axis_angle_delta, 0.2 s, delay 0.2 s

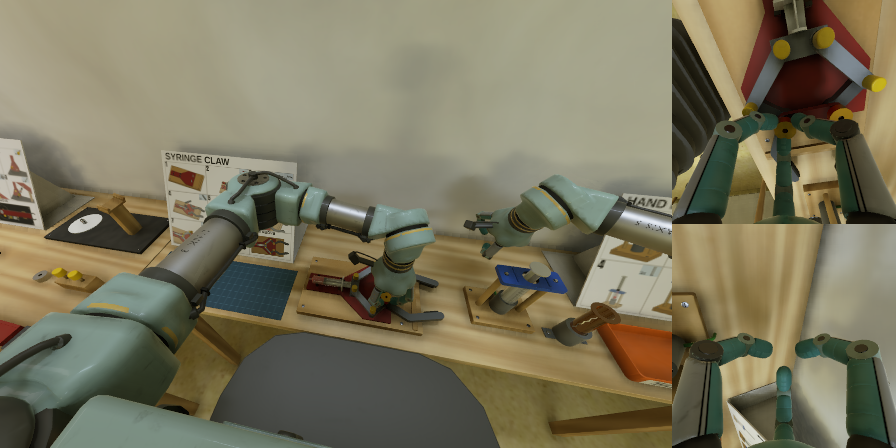R 572 -324 120, 44 -8 -89, 80 -42 43, 29, tips 0 -22 133, 19 11 132, -19 11 133. L 389 -61 59, 0 0 -100, 96 29 0, 19, tips 0 18 145, 14 -8 145, -16 -9 145. Base. Camera 106 12 580, 70 12 -71, 17 -98 0

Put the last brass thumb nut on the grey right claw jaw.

right position: 0.0 0.0 0.0; rotation: -0.98 0.17 0.01 0.1; gripper: 2.9; thumb: 0.0 -0.1 -0.1; index: 0.0 0.0 0.0; middle: 0.1 0.0 0.0
left position: 0.3 0.0 -0.1; rotation: 0.00 0.00 -1.00 53.2; gripper: 0.4; thumb: -0.1 -1.1 -0.4; index: -1.7 0.9 -1.0; middle: 1.8 0.9 -1.0
base: 0.0 0.0 0.0
